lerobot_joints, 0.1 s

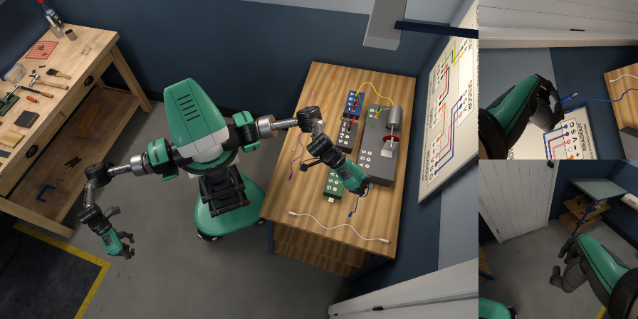R joints 118 103 -74 115 105 -81 28, 414 -393 232, 0 35 -94, 100 -8 -3, 10, tips 18 29 107, 17 65 108, 6 44 74, -10 40 66, -22 39 59. L joints 146 59 -93 82 59 -95 -13, 547 477 424, 6 73 -68, -100 9 1, 0, tips 17 -38 107, 19 -54 109, 7 -45 62, -10 -43 56, -22 -42 51. Torso joints 182. Base. Camera 840 48 1347, -50 6 -86, 31 94 -11
{"right_j1.pos": 117.7, "right_j2.pos": 102.6, "right_j3.pos": -73.5, "right_j4.pos": 115.2, "right_j5.pos": 105.2, "right_j6.pos": -80.6, "right_j7.pos": 27.9, "right_grip.pos": 10, "right_thumb_x.pos": 17.7, "right_thumb_y.pos": 29.2, "right_thumb_z.pos": 106.5, "right_index_x.pos": 17.5, "right_index_y.pos": 64.5, "right_index_z.pos": 108.1, "right_middle_x.pos": 6.1, "right_middle_y.pos": 43.6, "right_middle_z.pos": 73.9, "right_ring_x.pos": -10.1, "right_ring_y.pos": 40.2, "right_ring_z.pos": 66.1, "right_little_x.pos": -21.5, "right_little_y.pos": 39.0, "right_little_z.pos": 59.3, "left_j1.pos": 145.7, "left_j2.pos": 58.9, "left_j3.pos": -93.1, "left_j4.pos": 82.2, "left_j5.pos": 59.0, "left_j6.pos": -95.0, "left_j7.pos": -12.7, "left_grip.pos": 0, "left_thumb_x.pos": 16.9, "left_thumb_y.pos": -38.3, "left_thumb_z.pos": 106.6, "left_index_x.pos": 19.5, "left_index_y.pos": -53.7, "left_index_z.pos": 108.6, "left_middle_x.pos": 6.8, "left_middle_y.pos": -45.1, "left_middle_z.pos": 62.2, "left_ring_x.pos": -10.3, "left_ring_y.pos": -43.1, "left_ring_z.pos": 56.0, "left_little_x.pos": -22.2, "left_little_y.pos": -41.8, "left_little_z.pos": 50.5, "t1.pos": 181.9, "forward.pos": 0.0, "left.pos": 0.0, "turn_left.pos": 0.0}

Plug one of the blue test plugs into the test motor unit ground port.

{"right_j1.pos": 117.7, "right_j2.pos": 102.6, "right_j3.pos": -73.5, "right_j4.pos": 115.3, "right_j5.pos": 105.1, "right_j6.pos": -80.6, "right_j7.pos": 28.0, "right_grip.pos": 10, "right_thumb_x.pos": 17.7, "right_thumb_y.pos": 28.7, "right_thumb_z.pos": 107.3, "right_index_x.pos": 17.4, "right_index_y.pos": 64.1, "right_index_z.pos": 108.0, "right_middle_x.pos": 6.0, "right_middle_y.pos": 43.9, "right_middle_z.pos": 74.1, "right_ring_x.pos": -10.2, "right_ring_y.pos": 40.3, "right_ring_z.pos": 65.5, "right_little_x.pos": -21.0, "right_little_y.pos": 39.2, "right_little_z.pos": 59.0, "left_j1.pos": 144.1, "left_j2.pos": 56.1, "left_j3.pos": -92.3, "left_j4.pos": 80.6, "left_j5.pos": 59.9, "left_j6.pos": -93.6, "left_j7.pos": -12.5, "left_grip.pos": 0, "left_thumb_x.pos": 17.9, "left_thumb_y.pos": -43.8, "left_thumb_z.pos": 104.0, "left_index_x.pos": 20.1, "left_index_y.pos": -48.7, "left_index_z.pos": 105.9, "left_middle_x.pos": 6.8, "left_middle_y.pos": -45.2, "left_middle_z.pos": 62.1, "left_ring_x.pos": -10.4, "left_ring_y.pos": -43.4, "left_ring_z.pos": 56.4, "left_little_x.pos": -21.9, "left_little_y.pos": -41.9, "left_little_z.pos": 50.4, "t1.pos": 181.8, "forward.pos": 2.3, "left.pos": -2.0, "turn_left.pos": 2.1}
